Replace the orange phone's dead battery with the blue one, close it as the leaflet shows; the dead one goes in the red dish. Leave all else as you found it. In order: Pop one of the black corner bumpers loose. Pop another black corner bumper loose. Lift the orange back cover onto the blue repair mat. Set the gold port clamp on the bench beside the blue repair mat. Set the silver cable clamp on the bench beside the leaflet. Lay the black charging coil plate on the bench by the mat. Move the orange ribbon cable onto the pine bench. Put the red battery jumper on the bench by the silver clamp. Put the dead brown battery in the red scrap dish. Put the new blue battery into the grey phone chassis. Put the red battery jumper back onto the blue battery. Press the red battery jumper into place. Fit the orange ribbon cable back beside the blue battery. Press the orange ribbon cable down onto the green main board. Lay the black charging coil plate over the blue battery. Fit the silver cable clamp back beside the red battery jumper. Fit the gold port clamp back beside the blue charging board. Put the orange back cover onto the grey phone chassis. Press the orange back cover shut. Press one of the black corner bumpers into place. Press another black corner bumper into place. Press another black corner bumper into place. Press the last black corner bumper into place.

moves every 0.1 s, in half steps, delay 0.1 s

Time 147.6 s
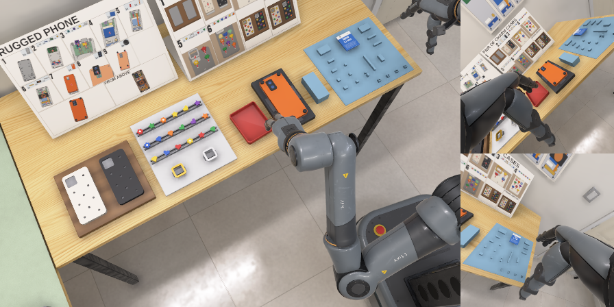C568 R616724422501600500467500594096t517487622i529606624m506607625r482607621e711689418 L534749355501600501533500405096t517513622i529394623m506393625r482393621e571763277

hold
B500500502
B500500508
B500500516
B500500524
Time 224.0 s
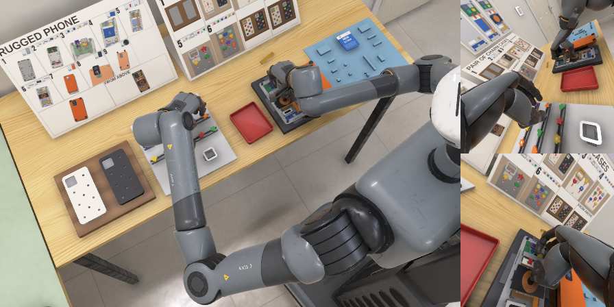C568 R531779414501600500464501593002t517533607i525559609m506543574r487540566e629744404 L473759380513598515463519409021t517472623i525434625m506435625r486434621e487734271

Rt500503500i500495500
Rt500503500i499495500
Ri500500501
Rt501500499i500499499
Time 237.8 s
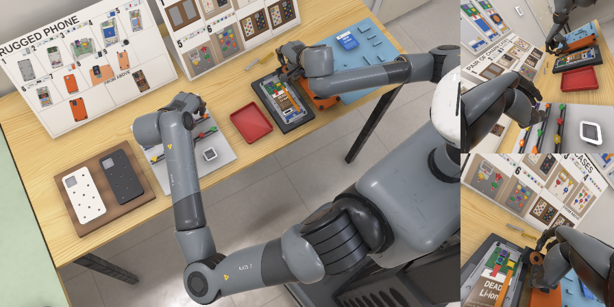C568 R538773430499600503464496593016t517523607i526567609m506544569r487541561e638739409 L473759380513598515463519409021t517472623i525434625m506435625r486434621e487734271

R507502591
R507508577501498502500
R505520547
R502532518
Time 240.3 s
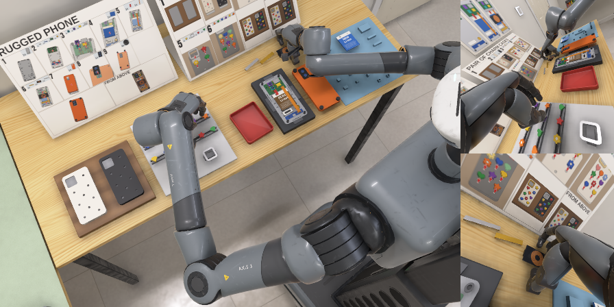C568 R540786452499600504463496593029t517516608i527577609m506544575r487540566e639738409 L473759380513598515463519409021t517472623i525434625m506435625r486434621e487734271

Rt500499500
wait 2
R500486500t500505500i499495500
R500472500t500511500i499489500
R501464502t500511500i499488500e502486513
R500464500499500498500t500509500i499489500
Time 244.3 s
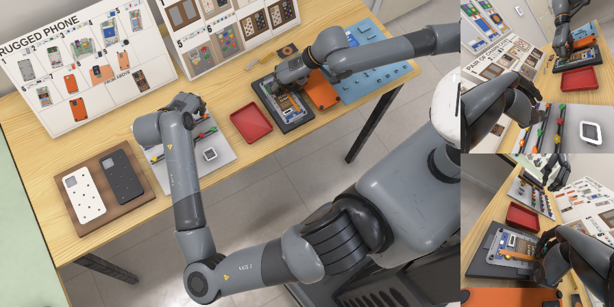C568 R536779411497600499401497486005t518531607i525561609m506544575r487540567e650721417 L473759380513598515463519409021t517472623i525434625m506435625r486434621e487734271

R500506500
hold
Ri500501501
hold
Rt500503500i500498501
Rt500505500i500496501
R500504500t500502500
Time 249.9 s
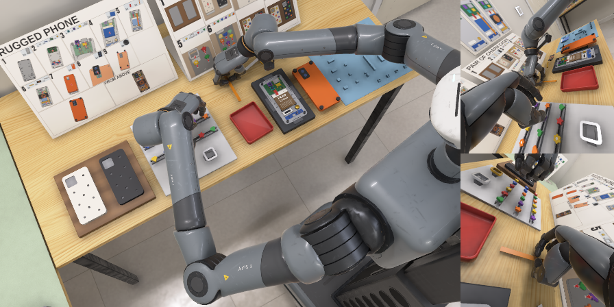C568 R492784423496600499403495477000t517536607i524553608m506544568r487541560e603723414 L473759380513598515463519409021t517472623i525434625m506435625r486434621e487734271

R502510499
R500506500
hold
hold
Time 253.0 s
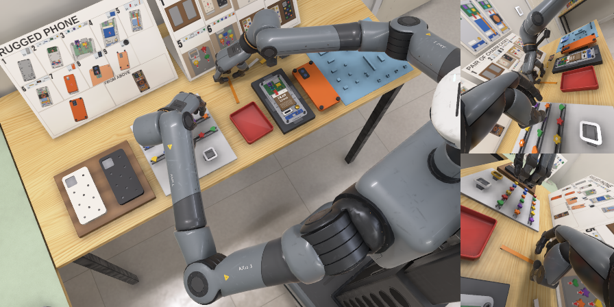C568 R494778423497600499403497477004t518531607i525560608m506543574r487540566e607721417 L473759380513598515463519409021t517472623i525434625m506435625r486434621e487734271

R547482484500504500500t500501500i500499500
R575492475500506500500t500500501i500501501
R592500469500506500500
R597500465500504500500
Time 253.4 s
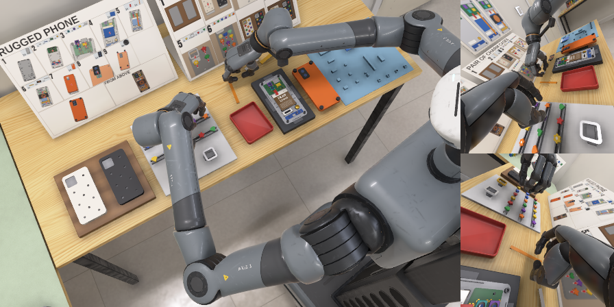C568 R506774419496600500402496480004t517532607i525560609m506544575r487540566e623721420 L473759380513598515463519409021t517472623i525434625m506435625r486434621e487734271

R597502465499504498500
R589504468499506498500
R566512476
R541520485497502499500
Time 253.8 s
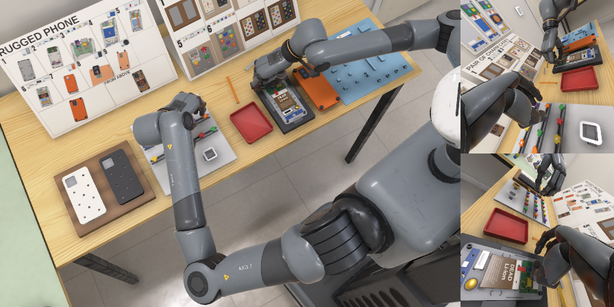C568 R526775412496600500401496484004t517532608i525561609m506544575r487540566e642721419 L474759380513598515463519409021t517472623i525434625m506435625r486434621e487734271

R519514492
hold
hold
hold
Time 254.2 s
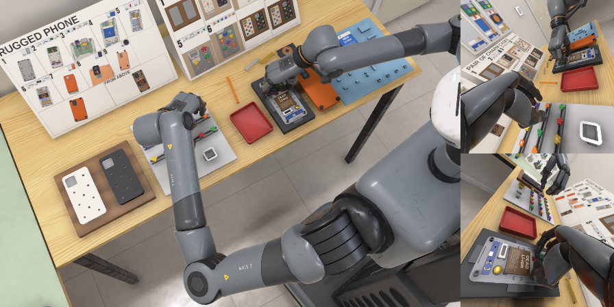C568 R529777410496600499401496485004t517532608i525561609m506544575r487540566e644722419 L473759380513598515463519409021t517472623i525434625m506435625r486434621e487734271

R500504500
R500508500
R500510500
R500510500502500499500
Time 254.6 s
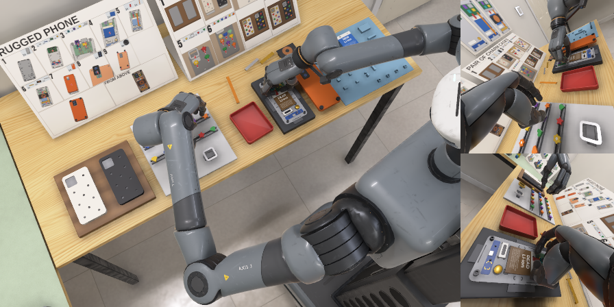C568 R529778410497600499401496484004t517532608i525561609m506544575r487540566e644722418 L473759380513598515463519409021t517472623i525434625m506435625r486434621e487734271

R500508500
R500508500
hold
hold
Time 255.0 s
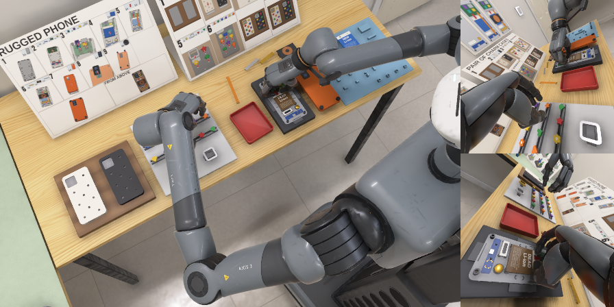C568 R529780410497600500401497484004t518532607i525561609m506544575r487540566e643723418 L474759380513598515463519409021t517472623i525434625m506435625r486434621e487734271

hold
Rt500504500i500495500
R500504500
Ri500495500
Rt500503501i500495500
Ri500501500
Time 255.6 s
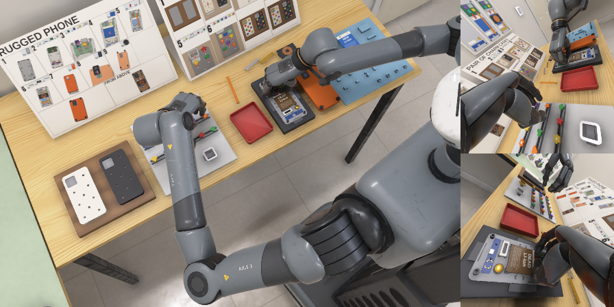C568 R529780410497600499401497484000t518536607i525556609m506544575r487540566e643723418 L473759380513598515463519409021t517472623i525434625m506435625r486434621e487734271

Rt500499500i500499499
Rt500502498i500496497m500500499r500500499
Rt500504497i499493496m500500497r500500497
Rt501505497i500492496
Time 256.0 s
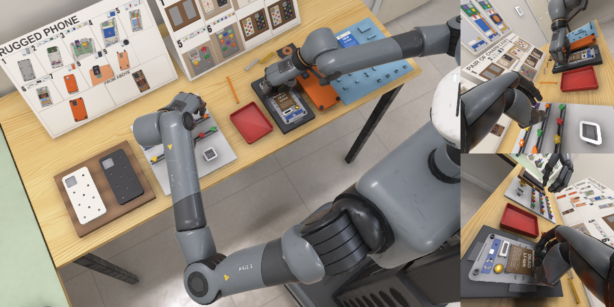C568 R529780410497600499401497484000t517536607i525556609m506544574r487540566e643723418 L473759380513598515463519409021t517472623i525434625m506435625r486434621e487734271

Rt501506497m500500497r500500497
Rm500500497r500500497
Rm500500497r500500497
Rm500500497r500500497
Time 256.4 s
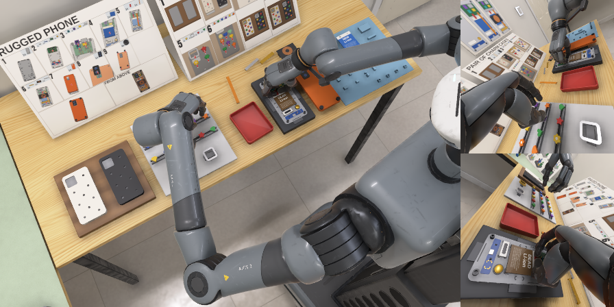C568 R529780410497600499401497484000t517536607i525555609m506544570r487540562e643723418 L473759380513598515463519409021t517472623i525434625m506435625r486434621e487734271

hold
R503504501506500501500m500500497r500501497
R502504499517500503500
R502504499524500504500m500500497
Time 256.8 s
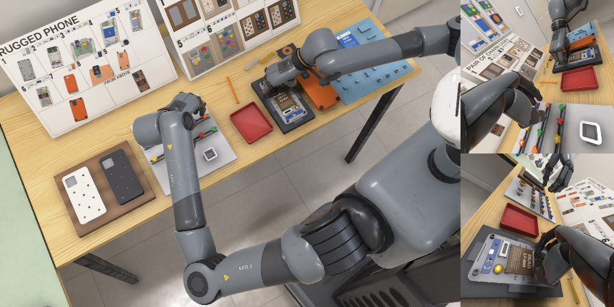C568 R529780410496600503401496484000t517536607i525555609m506544567r487541558e644724418 L473759380513598515463519409021t517472623i525434625m506435625r486434621e487734271

R503506498528500503500r500501499
R502504499521500503500
R502506499510500501500t501502500i500498500m500501500r500501500
Rm500500502r500500502
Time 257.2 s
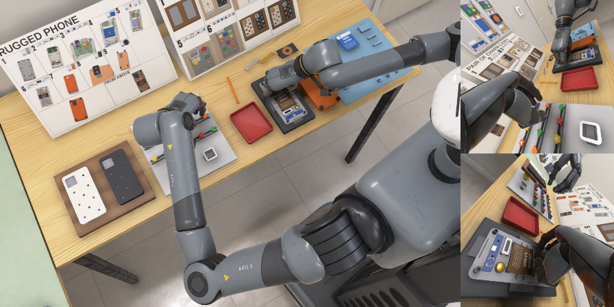C568 R529779410493598519401497484000t517537606i524553607m506544564r487542557e645727416 L474759380513598515463519409021t517472623i525434625m506435625r486434621e487734271

hold
Rm500500503r500499503
R503506501494500499500t501501500i500499500m500500501r500500501
R502506503483500497500t500500499i500501500m500500498r500500498
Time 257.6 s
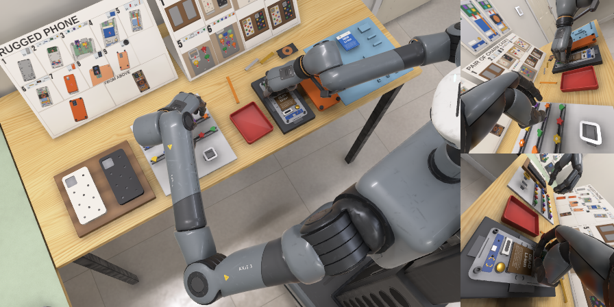C568 R529779410493598519401496483000t517537607i524552607m506544567r487541560e645726416 L474759380513598515463519409021t517472623i525434625m506435625r486434621e487734271

R501506504475500495500t500499500m500500498
R501504504472500494500t500498500i500502500
R502502503478500495500t500497501i500503501e495480511
Rt500495501i500504500
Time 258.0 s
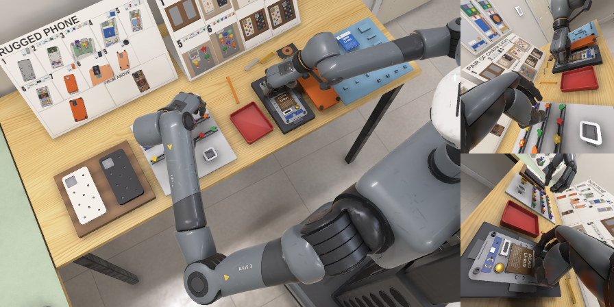C568 R529780410497600501401497484000t517537606i525554607m506544565r487542557e643722418 L474759380513598515463519409021t517472623i525434625m506435625r486434621e487734271

Rt500493501i501505500
R500500500
R500498500t500494501i500501500
R500494500
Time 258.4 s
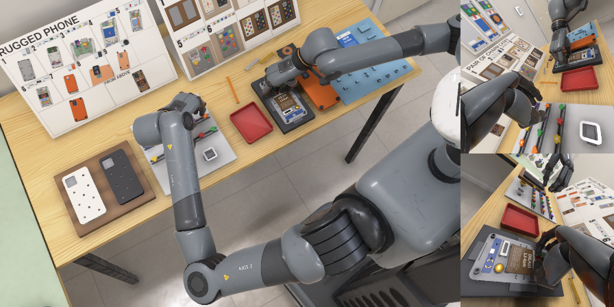C568 R529780410497600499401497484004t517531606i525559607m506544565r487542557e643722419 L473759380513598515463519409021t517472623i525434625m506435625r486434621e487734271

R498492504501494502500t500498501
R496490508499484503500t500502501i500502501m500500503r500500503
R495492511498478501500m500500506r500499505
R495492511498476501500t500503500i500502501m500500506r500499505
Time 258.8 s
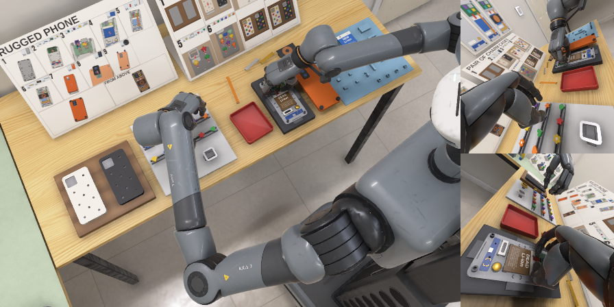C568 R529778411496600499403496476006t517529607i525559608m506544567r487541559e642719420 L474759380513598515463519409021t517472623i525434625m506435625r486434621e487734271

R496492508499480503500m500500506r500499505
Rt500501500i500501501r500500504
R500498500500498500500r500500503
R500500500m500500501r500500502
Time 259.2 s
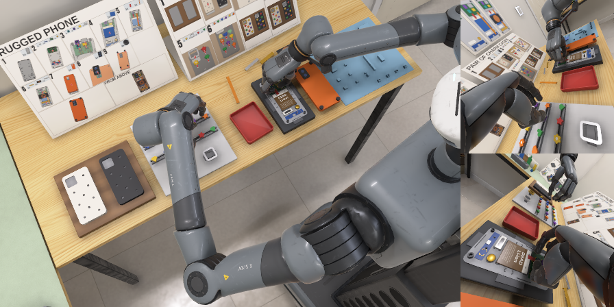C568 R528777413495600498406495466005t517531607i525561609m506544574r487540565e641717421 L473759380513598515463519409021t517472623i525434625m506435625r486434621e487734271

hold
R500502500
R502504499500502500500
R502508499500504500500
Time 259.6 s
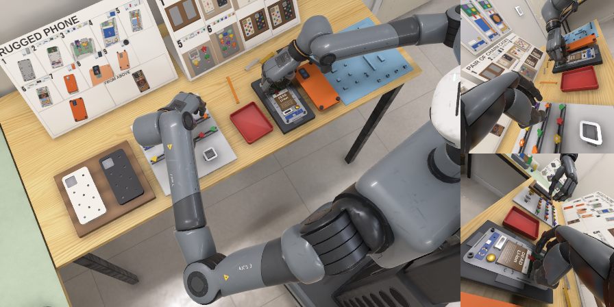C568 R528778413495600498406495466005t517531607i525561609m506544575r487540567e641718421 L473759380513598515463519409021t517472623i525434625m506435625r486434621e487734271

R502508499500504500500
R500508500500504500500
R500508500500504500500
R502506499
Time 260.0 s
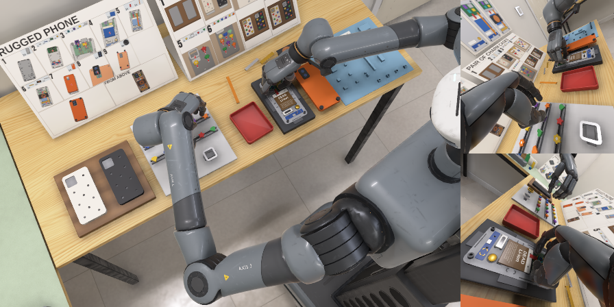C568 R528779413495600498405495469005t517531607i525561609m506544575r487540567e641719421 L473759380513598515463519409021t517472623i525434625m506435625r486434621e487734271

R502502499500502500500
hold
hold
Rt500502500i500497500
Rt500505500i499495500
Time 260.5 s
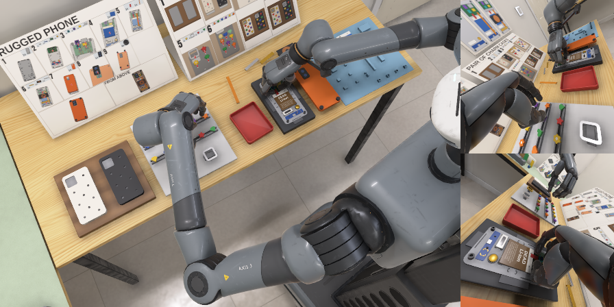C568 R528780412495600498405495470004t517532607i525561609m506544575r487540567e641719420 L473759380513598515463519409021t517472623i525434625m506435625r486434621e487734271

Ri499495500
Ri499495500
Rt500503500i500499499
Rt500503500i500500499
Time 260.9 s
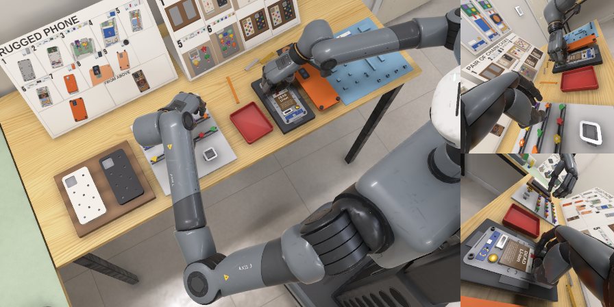C568 R528780412495600498405495470000t517536607i525556610m506544575r487540567e641719420 L473759380513598515463519409021t517472623i525434625m506435625r486434621e487734271

R501502502t500503500
Rt500500499i500497499
Rt501501499i500494498m500500497r500500498
Rr500500497
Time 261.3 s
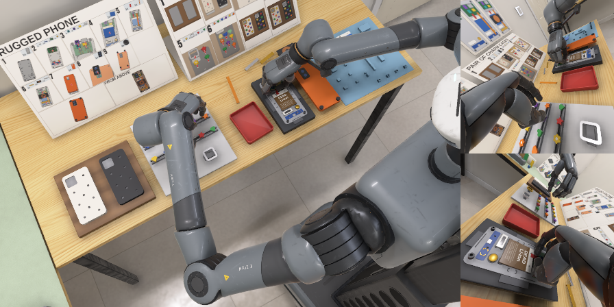C568 R528780412495600498405495470000t517537607i525557609m506544574r487540566e641719420 L474759380513598515463519409021t517472623i525434625m506435625r486434621e487734271

Rm500500497r500500497
Rt501503499m500500497r500500497
Rm500500497r500500497
Rm500500497r500500497
